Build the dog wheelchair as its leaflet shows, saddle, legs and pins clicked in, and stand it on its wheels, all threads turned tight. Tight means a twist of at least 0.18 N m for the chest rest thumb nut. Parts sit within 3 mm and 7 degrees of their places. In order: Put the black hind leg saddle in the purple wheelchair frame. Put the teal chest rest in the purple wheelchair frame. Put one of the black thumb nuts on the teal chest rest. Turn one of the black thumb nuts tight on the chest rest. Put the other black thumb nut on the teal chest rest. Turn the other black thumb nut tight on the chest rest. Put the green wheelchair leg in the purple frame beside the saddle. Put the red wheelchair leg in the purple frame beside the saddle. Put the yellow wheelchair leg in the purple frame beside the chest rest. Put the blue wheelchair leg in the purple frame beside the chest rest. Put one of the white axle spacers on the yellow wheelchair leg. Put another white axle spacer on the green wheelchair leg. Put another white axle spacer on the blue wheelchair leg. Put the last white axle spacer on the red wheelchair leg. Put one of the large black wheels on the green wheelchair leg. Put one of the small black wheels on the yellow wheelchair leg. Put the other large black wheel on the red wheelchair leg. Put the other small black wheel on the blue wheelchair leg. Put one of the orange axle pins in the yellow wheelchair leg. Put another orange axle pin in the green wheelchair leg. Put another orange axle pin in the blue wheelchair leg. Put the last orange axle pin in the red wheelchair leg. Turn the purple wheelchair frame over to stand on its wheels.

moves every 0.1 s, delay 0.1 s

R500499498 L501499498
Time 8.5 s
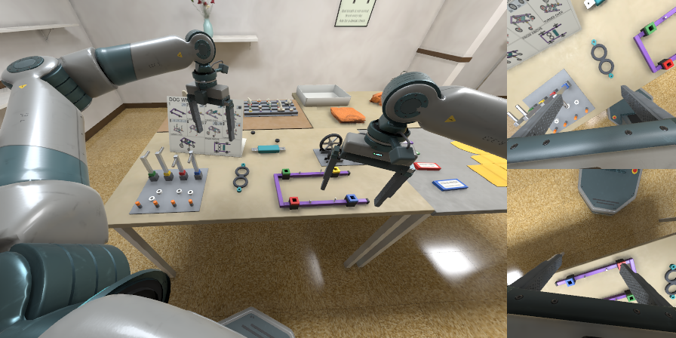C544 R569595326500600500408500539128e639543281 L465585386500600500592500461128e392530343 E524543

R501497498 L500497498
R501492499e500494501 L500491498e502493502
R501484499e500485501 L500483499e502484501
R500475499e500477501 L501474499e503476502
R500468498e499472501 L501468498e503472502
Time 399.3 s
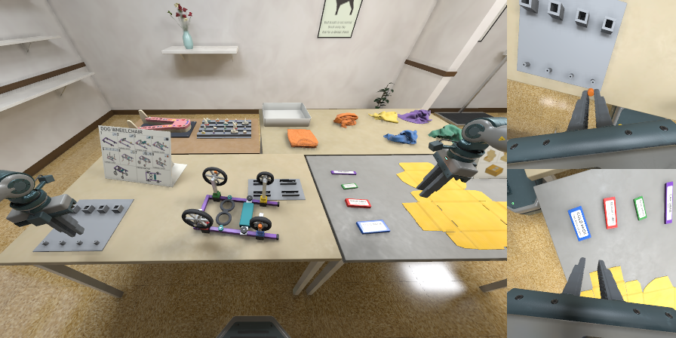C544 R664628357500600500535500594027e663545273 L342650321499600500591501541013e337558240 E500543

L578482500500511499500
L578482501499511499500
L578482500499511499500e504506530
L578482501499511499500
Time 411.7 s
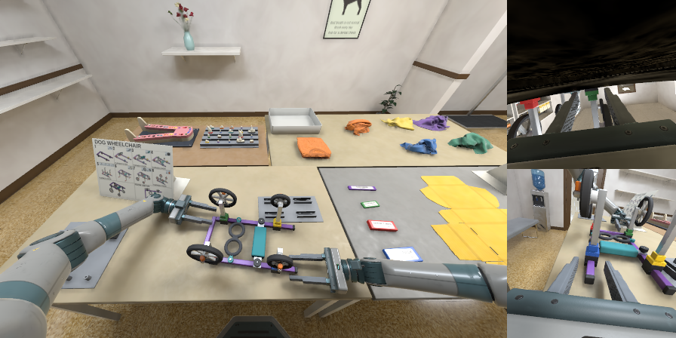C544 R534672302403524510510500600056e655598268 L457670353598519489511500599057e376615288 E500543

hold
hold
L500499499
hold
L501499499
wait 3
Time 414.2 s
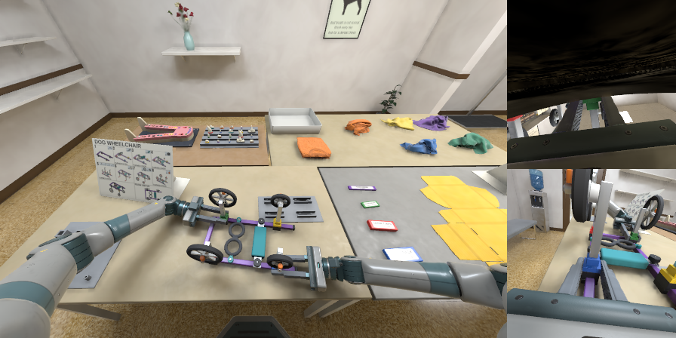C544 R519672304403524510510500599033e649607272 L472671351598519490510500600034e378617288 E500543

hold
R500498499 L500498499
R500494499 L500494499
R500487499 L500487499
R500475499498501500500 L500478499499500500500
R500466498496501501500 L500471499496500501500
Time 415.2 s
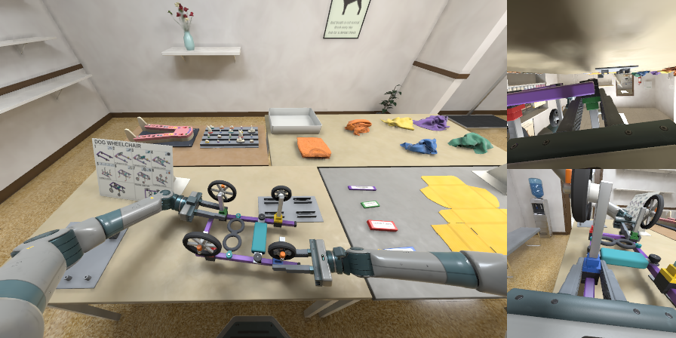C544 R519656303403525507510513599034e653597275 L472660350597519488510512599034e374612288 E500543

R500440500471501505500e506452524 L499481488471500503500
R500439502470501505500e504452522 L498481486470500504500
R500441504470501505500e502456518 L498482484470500503500
R500444506470501505500e501458516 L498483482470500503500
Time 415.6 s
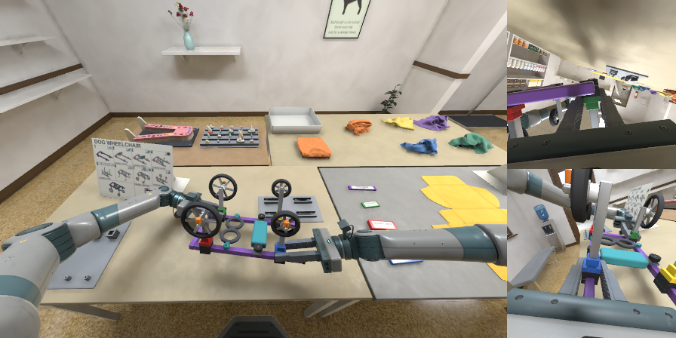C544 R519637303403522498509546589034e655580283 L471655347597518482509545589034e371607290 E500543

R501450508470501505500e498462516 L498487480470500503500
R501455510469502505500e497465515 L498489479470500503500
R501461512469502505500e497473512 L498492478469500503500
R501466514470502504500e496482509 L497494477470500503500
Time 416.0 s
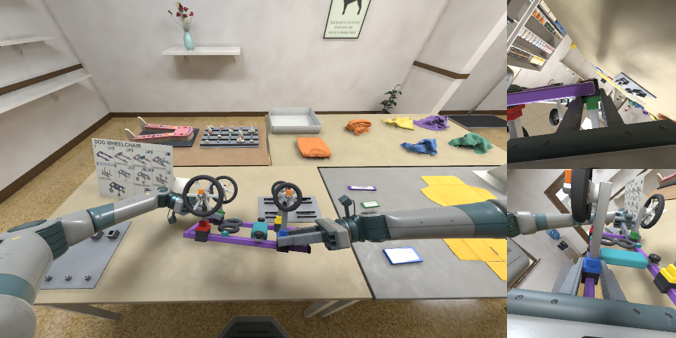C544 R520620306402517491507575566034e655566289 L471651340596513476506575566034e369604290 E500543

R501472515470501504500e496490508 L497496476470500503500
R501476516470501504500e498497505 L497497474470500503500
R502480517470502504500e496497507 L497496473470500503500
R502482518470502504500e496499507 L497494473470501503500
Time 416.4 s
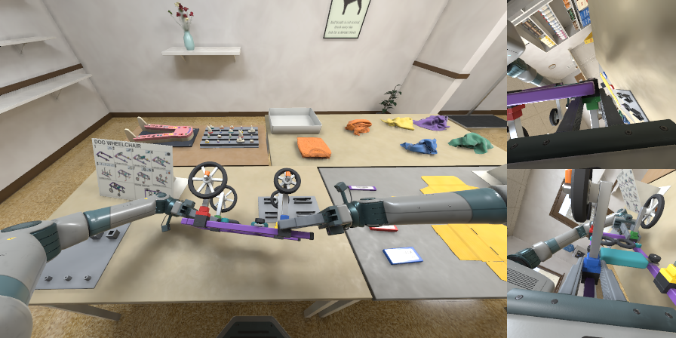C544 R520611311401509486503594534034e653560292 L470650332596507473503594534034e367602288 E500543

R502483518470502504500e495502507 L497491473470501503500
R502485519470502503500e494502508 L497489472470501503500
R502486518470501503500e496501507 L498486472470500503500
R502487519470501503500e495504507 L497483472471500503500
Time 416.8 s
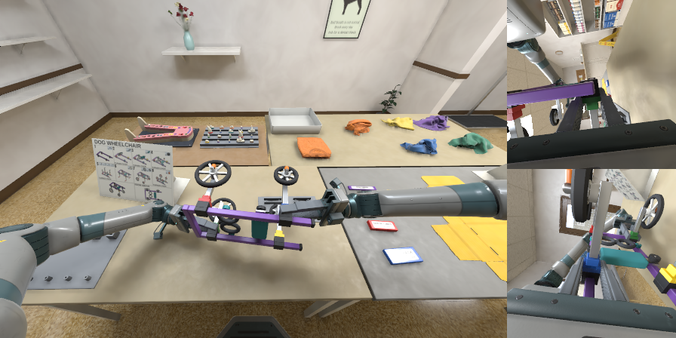C544 R521605318401498485499600493034e651560295 L469648322596499471499600493034e363600284 E500543

R502489519470501503500e495504507 L497480473471500503500
R501490518470501503500 L497477474471501503500
R502493517470501503500 L498475475470501503500
R502495517470501502500e495506506 L498475475470501502500
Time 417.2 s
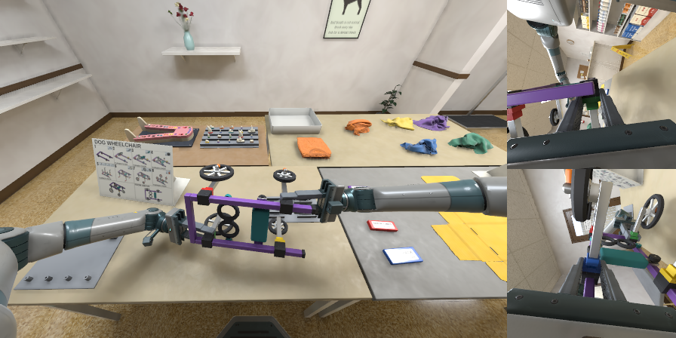C544 R521603324401490487496592462034e650562297 L468642315596493473496592462034e359597281 E500543

R501500515471501502500e496511504 L498475476471500502500e487485490
R501504514471501502500e495511505 L498477478471500502500
R501511513472501503500 L497480480472501503500
R501516512472501503500 L498484482472501502500
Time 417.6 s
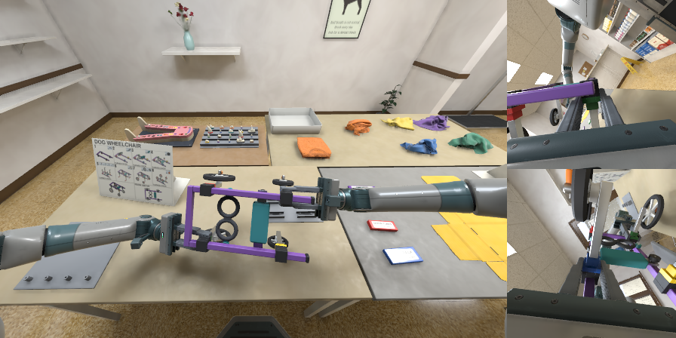C544 R522603330402483492493572431034e648564299 L467635307596487477493572431034e354591277 E500543

R501522510473501502500 L498488484473500502500
R501526509473500502500e493522504 L499490485474500502500
R501528507473500502500 L499491487474500502500
R501530505473500502500 L499491489474500502500
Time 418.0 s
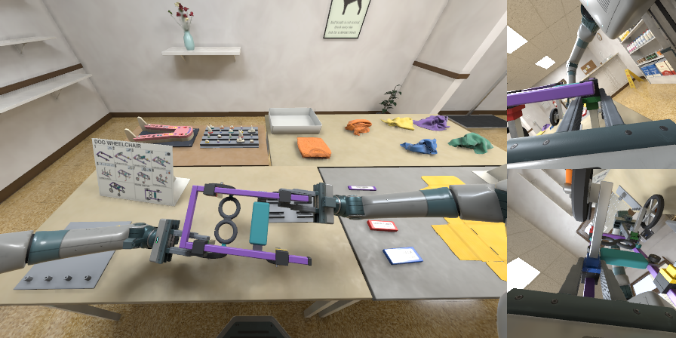C544 R522611334402478499491545411034e646570301 L467631302597484482491545411034e351588273 E500543

R501530504473500502500 L499491491474500502500
R500532502474500502500 L499492492475500502500
R500532501478500502500 L500497494478500502500
R500533499482500501500e492525499 L500504495482500501500
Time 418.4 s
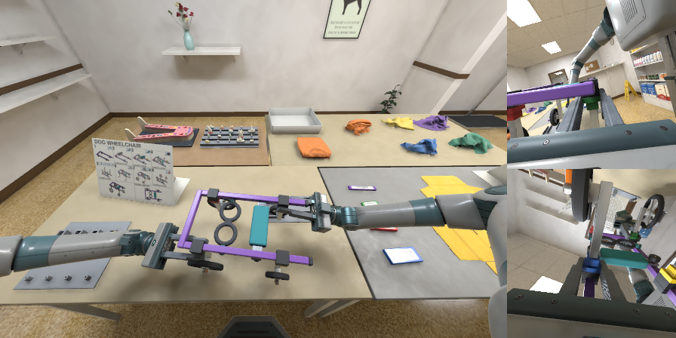C544 R523623336403476507490511401034e642580302 L466629299598482488490511401034e349585269 E500543

R500533499488500500500 L500513497489500500500
R500532499 L501520498494500499500
R501527499497500499500 L501521498498500499500
R500521499 L501518499
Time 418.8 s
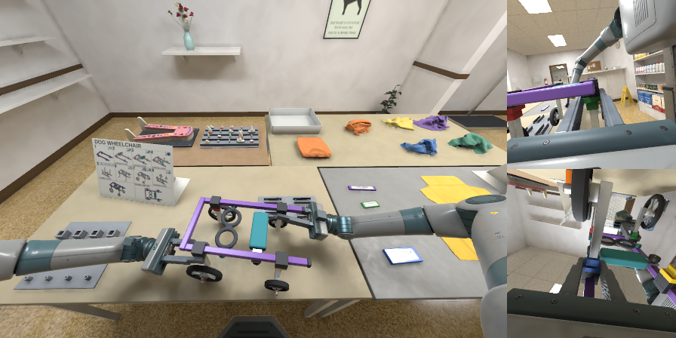C544 R522633336403476510490500400034e640587302 L466634299598481490490500401034e350588270 E500543

R500514498 L500512498e507508508
R500508498 L501507498
hold
R500504499 L501502499
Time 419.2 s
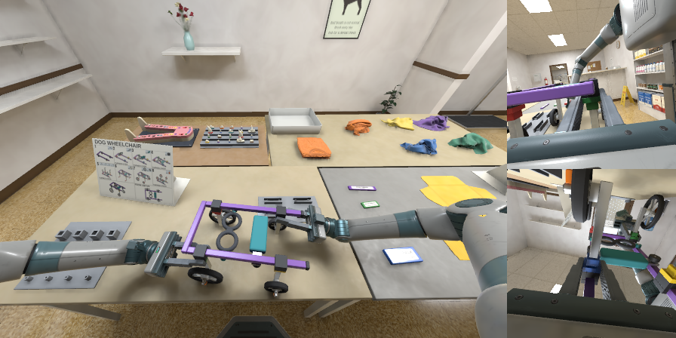C544 R523637336404475510490500400034e638591303 L467639299598481490490500401034e352591272 E500543

hold
hold
R500504499500500498520 L500503499500500500520
hold
hold
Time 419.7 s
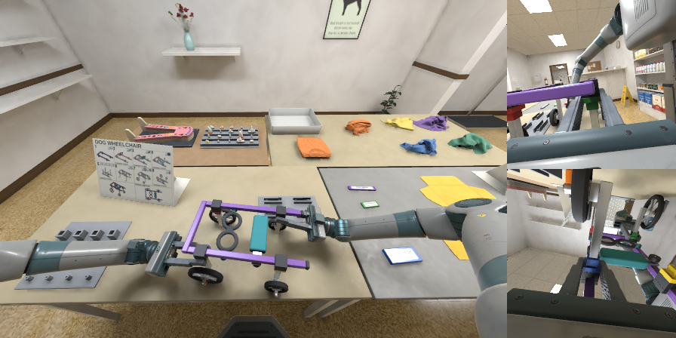C543 R523638336403476509490500400051e638591303 L467638299598481490490500400034e352591273 E500543

hold
hold
hold
R502499499 L499499499
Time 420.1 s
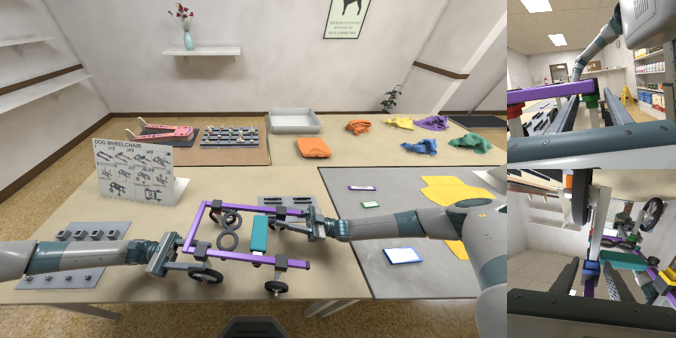C544 R523638336403477510490500400054e638590303 L467639299598481490490500401054e352591272 E500543

R508499497 L493499500
R517499496 L484500501
R529499495 L471501503
R540499495 L460500503
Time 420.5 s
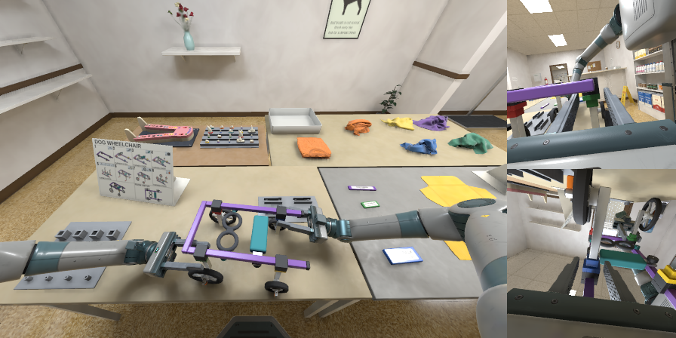C544 R525638336403477509490500400054e639590302 L464639299598481490490500400054e351590271 E500543

R551499495 L450500502
R558499498e521492476 L443498499
R561499507500500501500e516493481 L440498490
R560499517e509495490 L441498481
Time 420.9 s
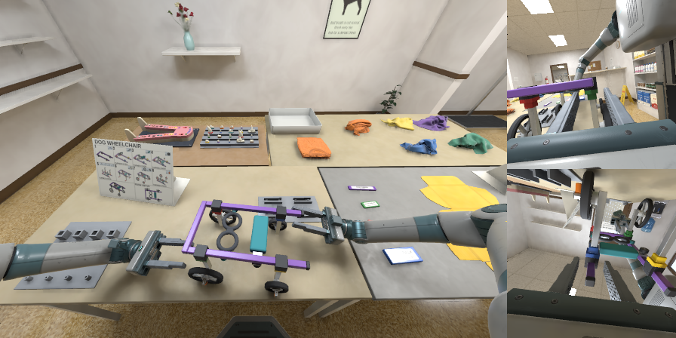C544 R540638335403477510490500401054e646586295 L449640300598481490490500400054e348586266 E500543

R551499521 L449499476
R540498520 L460499478
R524499513 L476499485
hold
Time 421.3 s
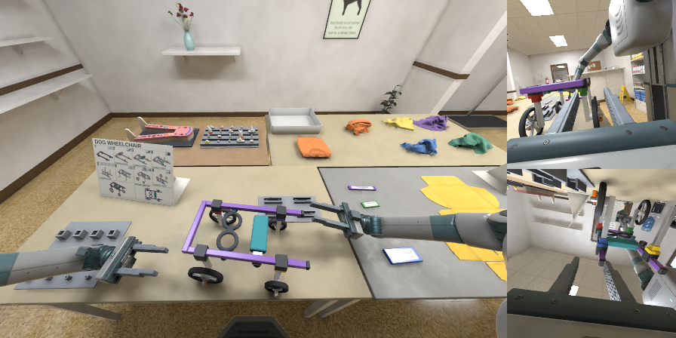C544 R558638342403477510490500400054e649585292 L431639294598481491490500400054e343581258 E500543

hold
hold
hold
hold
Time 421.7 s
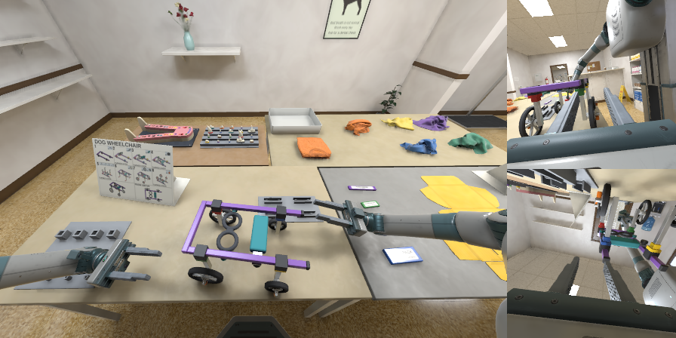C544 R561638343403477510490500400054e648585292 L428639292598481490490500400054e343580257 E500543

L500499499
hold
hold
hold
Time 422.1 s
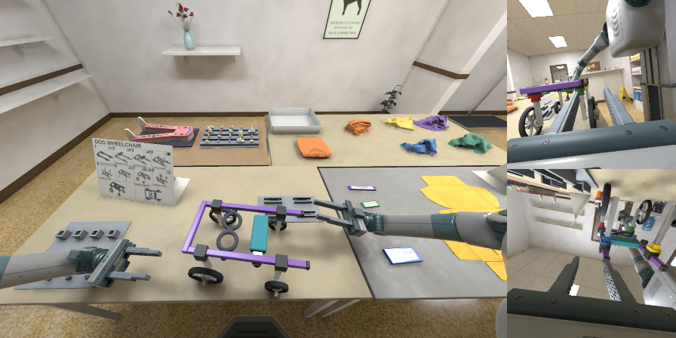C544 R561638343403476510490500401054e648585292 L428639292598481490490500401054e343580257 E500543

hold
hold
hold
hold
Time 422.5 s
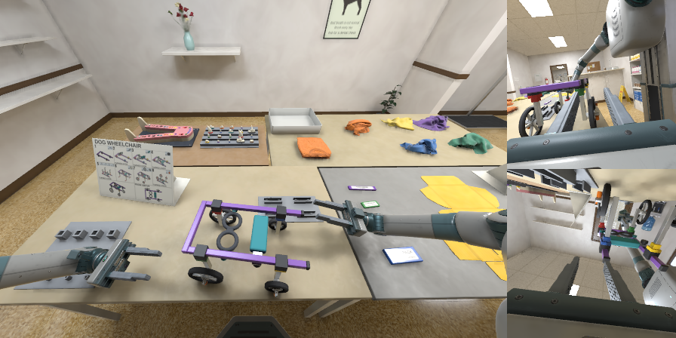C544 R561638343403476510490500401054e648585292 L428639292598481490490500401054e343580257 E500543

done
